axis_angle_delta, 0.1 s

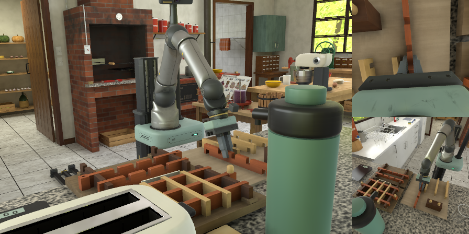R 654 -163 35, 34 0 -94, 1 -100 0, 13. Base. Camera 1372 -896 395, -79 57 -22, 59 81 -3

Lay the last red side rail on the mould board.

position: 0.0 0.0 1.2; gripper: 0.0
base: 0.0 0.0 0.0
